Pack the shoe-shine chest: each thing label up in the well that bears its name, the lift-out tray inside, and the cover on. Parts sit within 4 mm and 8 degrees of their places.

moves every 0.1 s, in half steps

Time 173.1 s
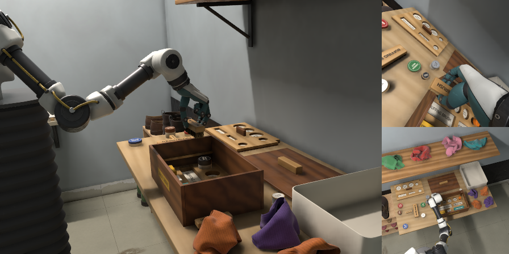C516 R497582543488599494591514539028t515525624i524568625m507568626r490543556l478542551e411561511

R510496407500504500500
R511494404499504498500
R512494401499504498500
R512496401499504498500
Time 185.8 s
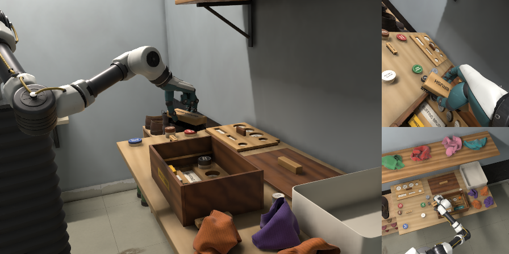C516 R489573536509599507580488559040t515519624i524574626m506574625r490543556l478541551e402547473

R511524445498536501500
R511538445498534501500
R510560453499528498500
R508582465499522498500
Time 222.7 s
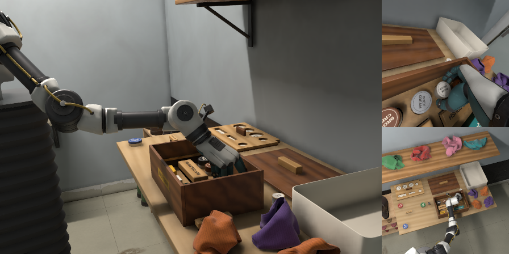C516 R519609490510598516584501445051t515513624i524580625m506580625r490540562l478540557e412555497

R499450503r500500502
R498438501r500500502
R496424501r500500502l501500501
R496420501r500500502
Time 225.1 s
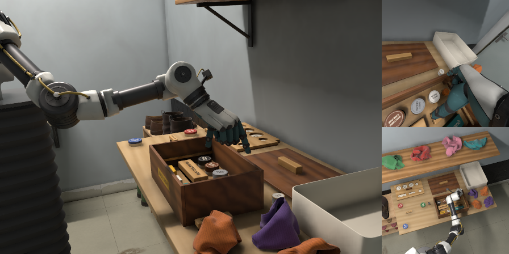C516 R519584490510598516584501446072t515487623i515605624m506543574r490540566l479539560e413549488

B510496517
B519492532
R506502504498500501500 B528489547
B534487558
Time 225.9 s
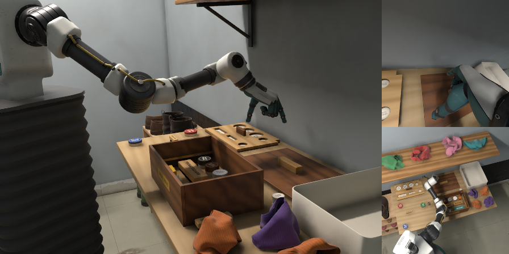C516 R560585561504598518597501474072t515487623i515605624m506543574r490540566l479539560e456549523

B530489550
B521492536
B511495521
hold
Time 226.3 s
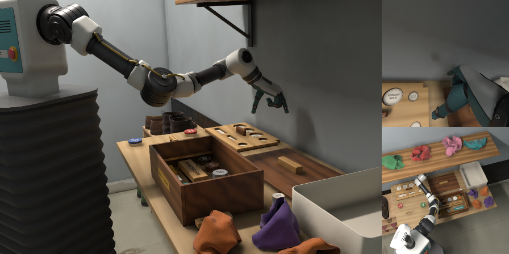C516 R567585584502598518599501483072t515487623i515605624m506543574r490540566l479539560e470549539

hold
R497496497
hold
hold
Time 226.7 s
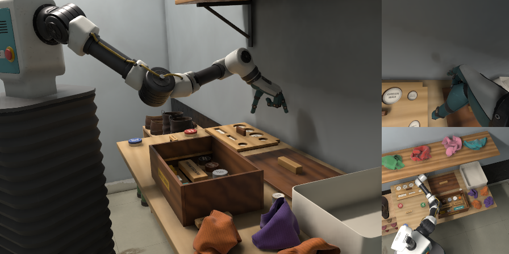C516 R566584583503598519599500483072t515487623i515605624m506543574r490540566l479539560e470549540

hold
hold
hold
hold
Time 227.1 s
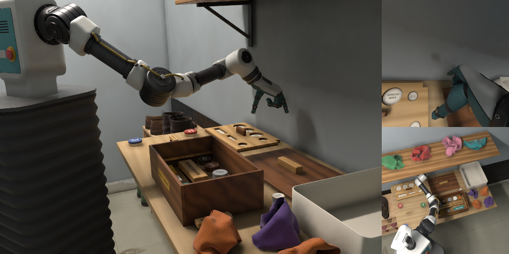C516 R567585583503598519599501483072t515487623i515605624m506543574r490540566l479539560e470549540

hold
R494496507498490501500t500509502i500493502
R490496514494480500500i500492502l500500499
R488494519493472498500t500513503i500488503m500500498r500500498l500501498
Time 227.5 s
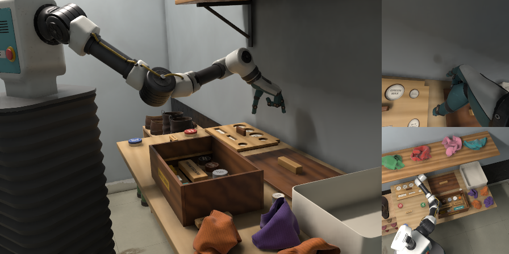C516 R566585585501599516600500491063t515494624i515600625m506543574r490540566l479539560e470549540

R485496523494468500500t500503501i500497501m501500500r499500500l500500499
R485496523491466499500t500507501i500494501m500500499r500500499
R486496525491466499500t500498500i500502500m500500501r500500501
R484496525491466499500t500504501i500495501m500500499r500500499l501500499
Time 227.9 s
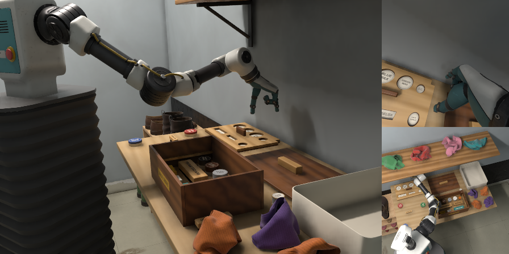C516 R563585590498599510599500516053t515500626i515594627m506543573r490540565l478539559e470549541

R483496523490464497500t500509501i500491501m500500497r500500497l501501497
R483496523492464496500t500512501i500488501
R483494523492466496500m500500497r500500497l501500497
R483494523492466496500m500500497r500500497l500500498
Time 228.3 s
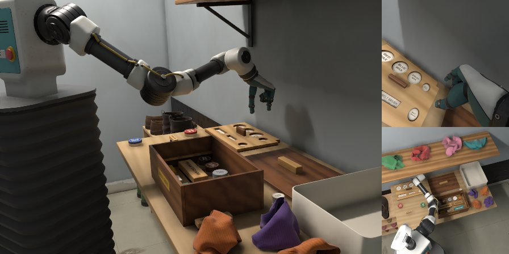C516 R560584595499600503591500541039t515510627i515584628m506543570r490540562l479540556e470549542

R483496523492466496500t500502500i500498500m500500497l500500498
R485496523494466496500t500488498i500512498m500500505r500500505l500500504
R485496523493466494500t500494499i500506499m500500504r500500504l500500504
R483496523493466494500t500487498i500512498m500500505r500500505l500500505
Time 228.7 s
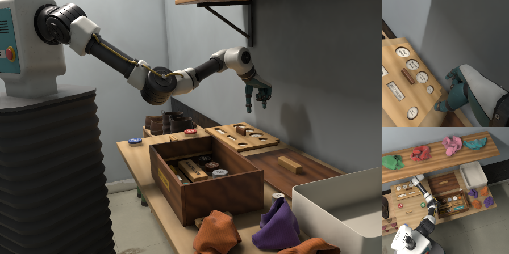C516 R557585600503600497575500566049t515503626i515590627m506543572r490540564l479539558e470549544

R481496524493464494500t500499500i500501500m500500501r500500501l500500501
R482496522495464493500t500495499i500505499m500500502r500500501l500500501
R482496522495466493500t500503500i500497500m500501500l500500499
R482496522495466493500t500508501i500492501m500500497r500500498l500500497
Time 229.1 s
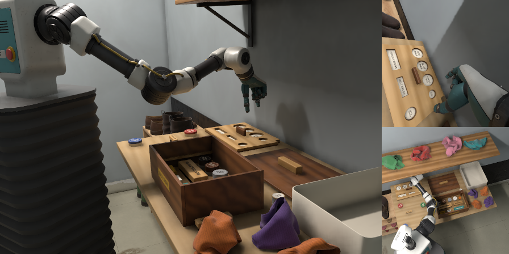C516 R554585605509599494555500584052t515501625i515593626m506544574r490540565l478539559e470550546

R483496523495466493500t501513501i501487501r500500497l501500497
R484496521497466493500t500496499i500505499m500500501r500500501l500500501
R482498522496466491500m500500503l500500502
R482498520496466491500r500500502
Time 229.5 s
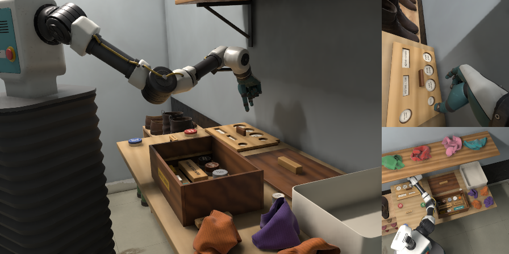C516 R551585610517598494531500595053t515501625i515594626m506544574r490540566l478539559e470550548

R482500522499466492500l500500501
R482502522499466492500
R482504522499466492500
R482508520499464492500
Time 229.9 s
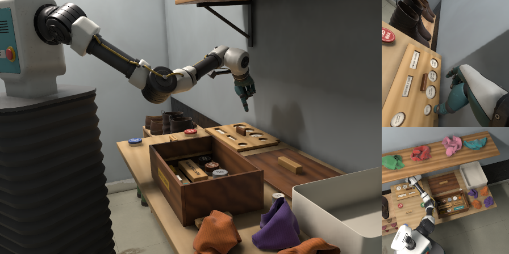C516 R549586615525597499505500600056t515499624i515596625m506543574r490540566l478539559e470550551

R484512519501464491500
R484518519501466491500
R482524522501466491500
R484538519501468491500
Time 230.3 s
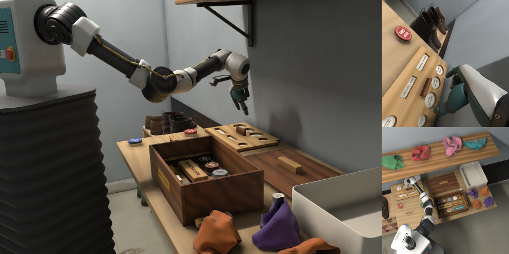C516 R546591619530595505482500598056t515499624i515596625m506543574r490540566l478539559e470550554

R485548516504472492500
R489552511502480495500
R493550505501488497500
R494528502
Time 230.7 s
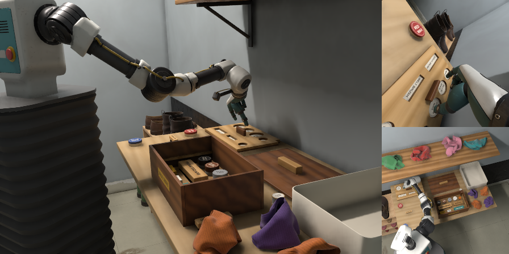C516 R544604622532594512466500594056t515499624i515596625m506543574r490540566l478539559e469551559

hold
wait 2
R497496499
R497504499
R498514501
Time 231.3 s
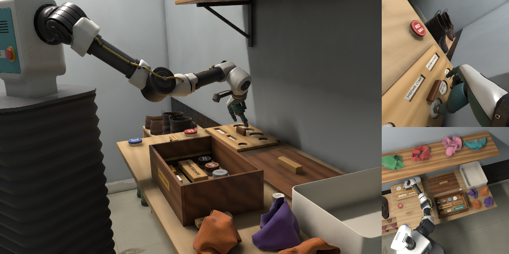C516 R544604622532594512466500594056t515499624i515596625m506543574r490540566l478539559e469551560

R498520501
R496522500
R496524500
R497522499
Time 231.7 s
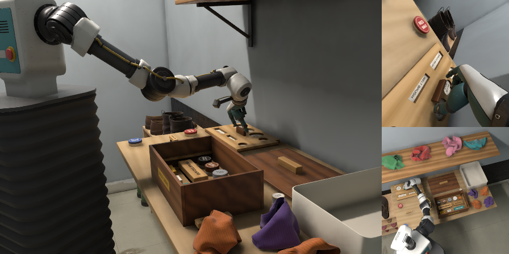C516 R544610622532594512466500594056t515499624i515596625m506543574r490540566l478539559e468551562

R497516499
hold
hold
hold
hold
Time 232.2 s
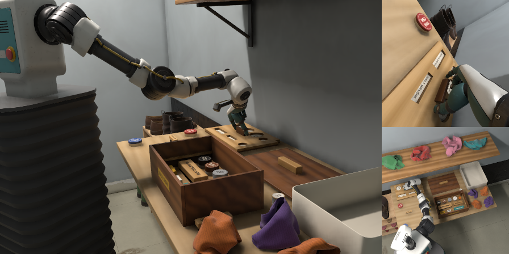C516 R544613622532594512466500594056t515499624i515596625m506543574r490540566l478539559e468550564

R497496499
Rt501506500i500494500
Rt501512500i500488500
Ri500488500
Rt500505500i500496500
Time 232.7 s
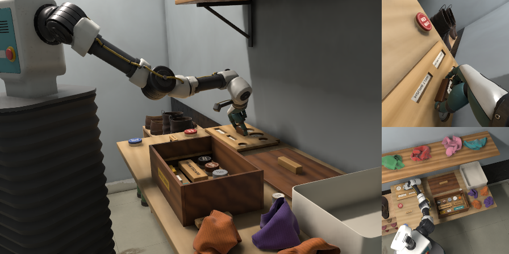C516 R545613622532594512466500594045t515506624i515588625m506543574r490540566l478539559e469550564

Rt500516500i501485500m500500498r500501498l501500498
Rt501529497i502473497m500500497r500500497
R496492500t502534495i503467495m500500497l501500497
R496478500t502535494i503466494m500500497r500500497
R496460500m500500497r500500497l501500498
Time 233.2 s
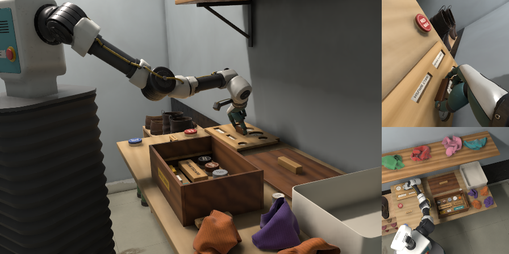C516 R544611622532594512466500594042t515508625i516587626m506544570r491540562l479539556e468551563

R496438500m500500497l500500498
R494418500499498498500m500500497r500500497l500500498
R489402500498496501500
R484394502498494501500t502533494i502467494m500500497r500501497l500501498
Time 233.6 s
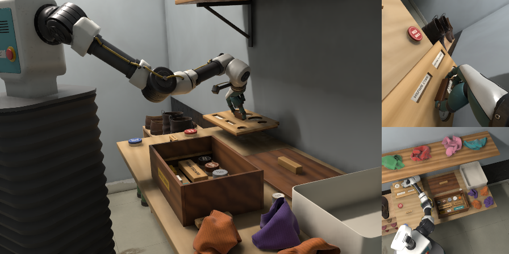C516 R543594622532594511464501593042t515508625i516587626m506544567r491540559l479539554e469550557

R474394503497488499500
R462400506497482499500t502532495i502468495m500500497l500501498
R450422508497478499500t501531494i503469495m500501498r499501499
R439450508497472499500t501530495m500501498r499501499l500501499
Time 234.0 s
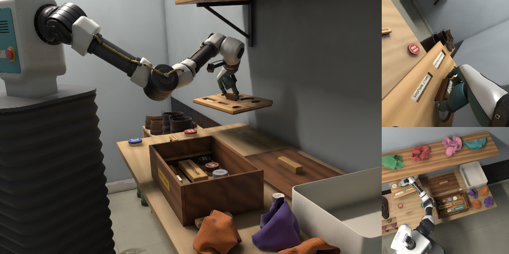C516 R536577624532594514454503589042t516508625i514587625m506544564r491541557l479541552e471548553

R431474509496468500500i503470496l500501499
R429488510496466500500t501529495r500501499
R433496510497468499500t500528496i502472496
R445496508497474499500t500527496r500502499
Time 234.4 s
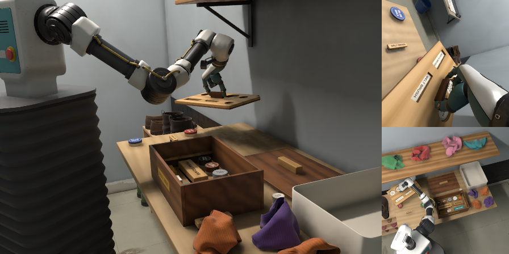C516 R520574626529594519432506573043t516508625i515587625m506545563r490542556l478542551e470551551

R465496504497486499500t500526497i502473497
Ri502474497
Rt500525497
Rt500528496i502472496
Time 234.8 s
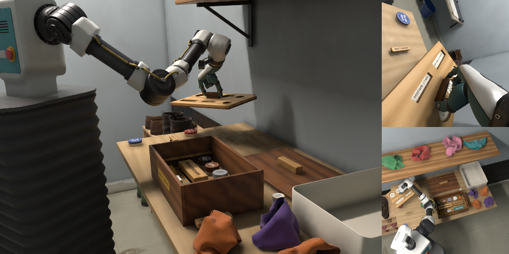C516 R518574627529594519430507571043t515508625i515587625m506545563r490543556l478542551e469552552

Rt501530495i503470495
Rt501531495i502469495
R496492501i502469495
hold
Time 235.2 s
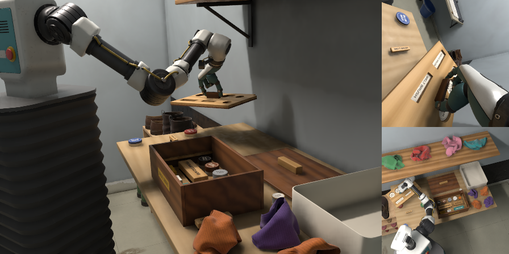C516 R518574627529594519430507571043t515508625i515586625m506545563r490543556l478542551e469552552

Rt501530495i502470496
hold
R496494500i503471496
hold
